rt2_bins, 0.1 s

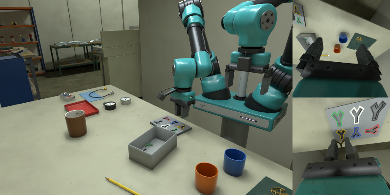R 603 1 77, 1 0 -100, -13 -99 0, 21. L 605 239 245, 0 0 -100, 0 100 0, 94. Camera 1231 455 435, -64 -68 -35, -72 69 -3

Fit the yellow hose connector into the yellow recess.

0 128 128 128 128 128 130 205 128 128 128 128 128 128 0
